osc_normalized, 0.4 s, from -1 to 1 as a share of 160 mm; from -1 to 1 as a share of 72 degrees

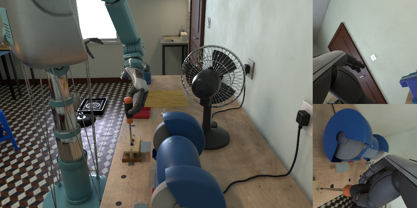R 59 -628 212, -47 4 -88, -8 -100 -1, 22, tips 16 28 124, 22 64 125, 4 66 125. L 365 305 223, 71 -22 -67, -70 -10 -71, 96, tips 15 12 123, 21 -106 124, 4 -106 125. Base. Camera -335 -1312 577, 54 74 -41, 80 -60 -2

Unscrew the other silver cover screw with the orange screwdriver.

[0.000, -0.001, -0.032, 0.003, -0.003, -0.104, 0.85, 0.000, 0.000, 0.000, 0.000, 0.000, 0.000, 0.000, 0.000, 0.000, 0.000, 0.000, 0.000, 0.000, 0.000, 0.000, -1.00, 0.000, 0.000, 0.000, 0.000, 0.000, 0.000, 0.000, 0.000, 0.000, 0.000, 0.000, 0.000]
